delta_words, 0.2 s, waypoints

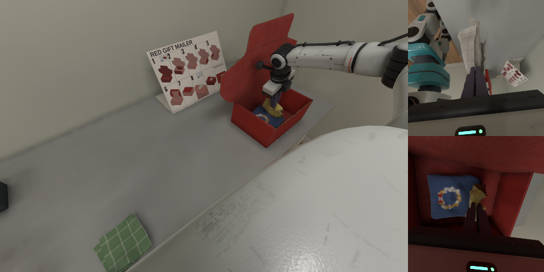R 325 485 599, 26 94 22, 73 -34 60, 5. L -437 212 -37, 55 71 44, -63 0 78, 2. Base. Head -36 50. Camera 581, 0 77 64, 100 0 0

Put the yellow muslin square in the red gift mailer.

R left 10 down 12 near 8 tipaway 0 open 2 L close 2 B500500500 E501500
